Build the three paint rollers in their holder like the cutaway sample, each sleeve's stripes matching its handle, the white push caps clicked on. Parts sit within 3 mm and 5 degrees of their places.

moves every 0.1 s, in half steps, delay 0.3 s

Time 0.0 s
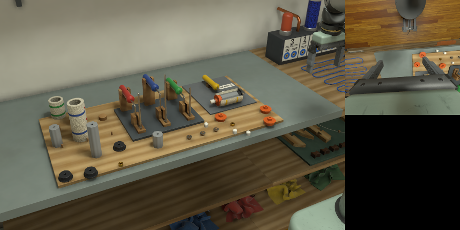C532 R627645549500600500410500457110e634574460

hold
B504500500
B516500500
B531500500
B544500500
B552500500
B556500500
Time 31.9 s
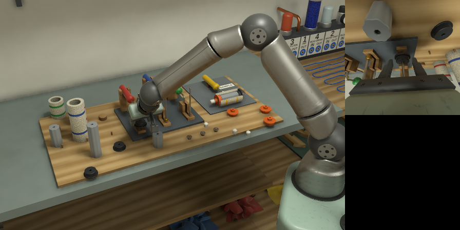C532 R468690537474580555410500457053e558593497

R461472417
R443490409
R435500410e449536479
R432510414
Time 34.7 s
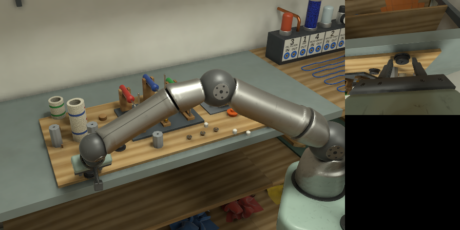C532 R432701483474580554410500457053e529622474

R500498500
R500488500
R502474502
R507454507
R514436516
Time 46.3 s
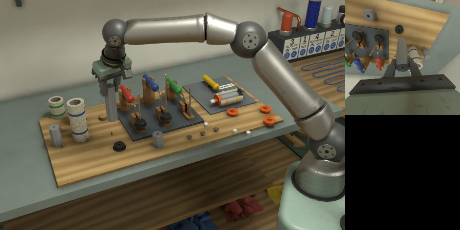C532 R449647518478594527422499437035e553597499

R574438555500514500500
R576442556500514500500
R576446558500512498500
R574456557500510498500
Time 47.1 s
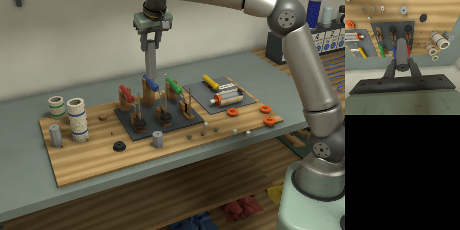C532 R482621542484594530411500454035e577583500

R504510503
R502502500
hold
hold
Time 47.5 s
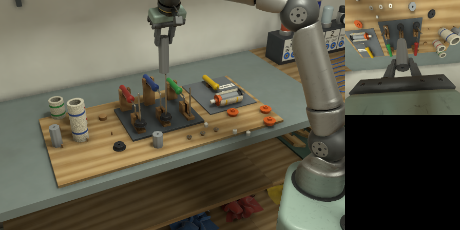C532 R491621548485594530410499457035e583580499

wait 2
R502502502
R506506503500500502500
R506508503
R504508501
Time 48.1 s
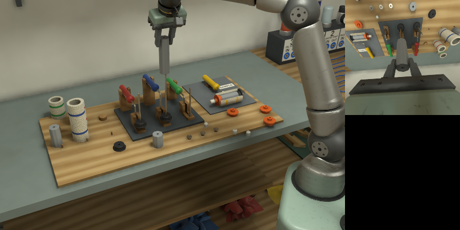C532 R491621548485594531410499457035e584580499

R500510500
R500512500
R500512500
hold
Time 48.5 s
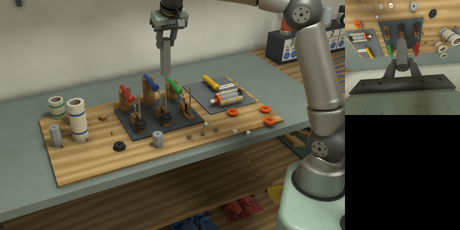C532 R492623549484594531410499457035e585579498

hold
hold
R500514498
R500532498
R498548500
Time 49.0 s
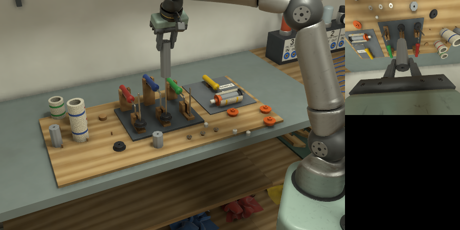C532 R492625549484594531410499457035e585579498

R498556500
R498562498
R500562498
R500562500e499502510
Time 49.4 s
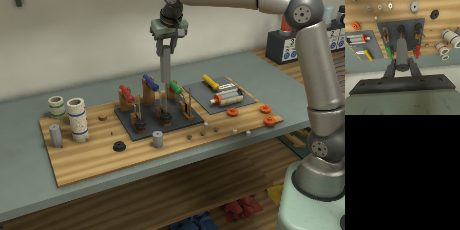C532 R492631549484594531410499457035e586579498

R498562500
R498562500
R498560498
R500556498
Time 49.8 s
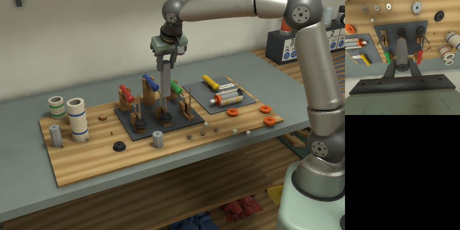C532 R492645549484594531410499457035e585580499

R500552498
R500538498
R500522500
R500510500
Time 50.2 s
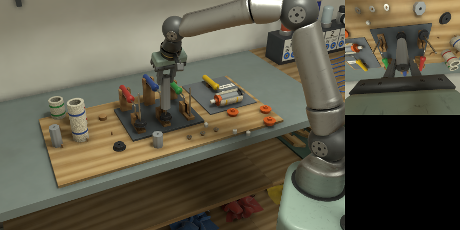C532 R491659549484594531410499457035e583581501

hold
hold
R500500500500500500520
hold
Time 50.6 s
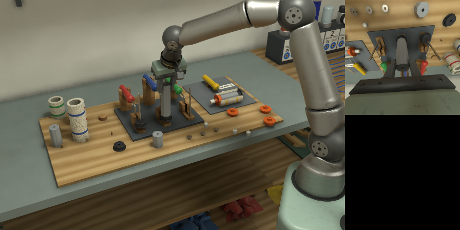C532 R491664548484594531410499457035e582581502

hold
hold
R500496500
R500484500
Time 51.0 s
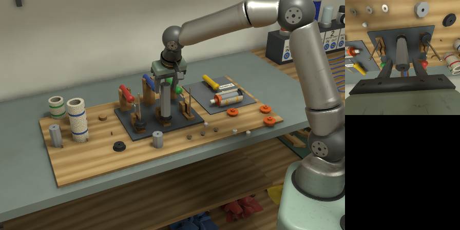C532 R491665548484594531410499457055e582582502

R500466500
R500440500
R500422498
R498432488
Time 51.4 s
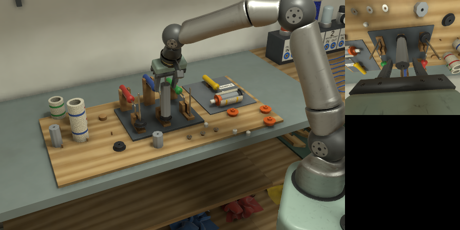C532 R491662548484594531410499457055e582581502

R491450477502498502500
R466468458506496503500
R442480441511494505500
R423492438513492506500e463512497
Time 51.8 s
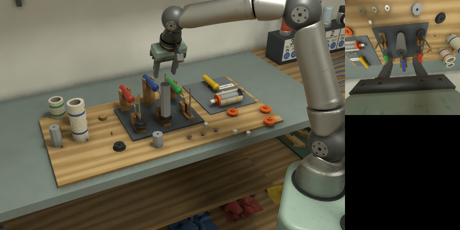C532 R491648547484594531410498457055e584580499

R417498440515492508500e454518500
R412504447517490510500
R406506448518488512500
R407508452518488512500
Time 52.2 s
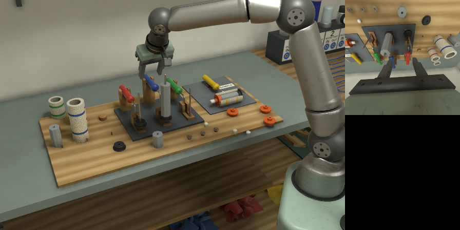C532 R477644535478590538412499452055e580581497

R407512456518488512500
R404516458520488513500
R404520462520488515500
R404522464518486516500
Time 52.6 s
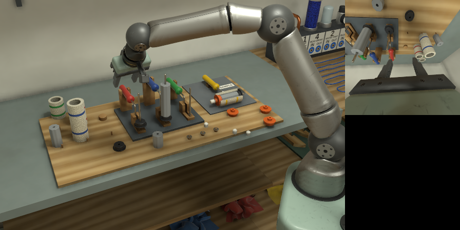C532 R457645524468582547416499445055e567586495

R403524469518486516500
R402530475518486516500
R402534479518488516500
R405538486516488516500
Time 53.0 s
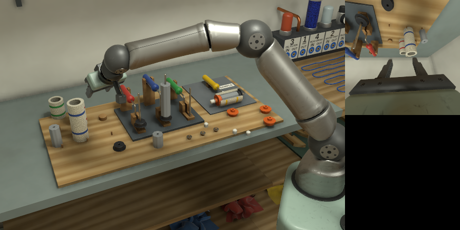C532 R435650516455571554422499437055e553595491

R406544492516488516500e438578488
R410552506514490514500e440586492
R416560517512490513500e445590493
R430562532512490513500e456586500
